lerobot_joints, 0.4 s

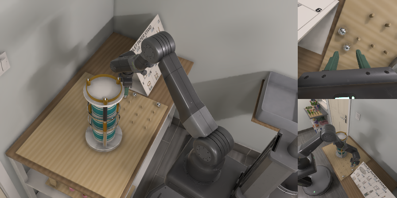R joints 16 64 68 0 47 -56, 623 -226 821, 1 0 -100, -64 77 0, 46. Torso joints 515. Base. Camera 39 702 2066, 27 -58 -76, -83 -54 11
{"j1.pos": 15.7, "j2.pos": 64.5, "j3.pos": 67.8, "j4.pos": 0.3, "j5.pos": 47.1, "j6.pos": -55.7, "grip.pos": 42, "t1.pos": 514.9, "forward.pos": 0.0, "left.pos": 0.0, "turn_left.pos": 0.0}

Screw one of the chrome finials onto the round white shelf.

{"j1.pos": 15.7, "j2.pos": 65.3, "j3.pos": 67.6, "j4.pos": 0.3, "j5.pos": 46.5, "j6.pos": -55.6, "grip.pos": 42, "t1.pos": 514.8, "forward.pos": -0.1, "left.pos": 0.1, "turn_left.pos": 0.0}
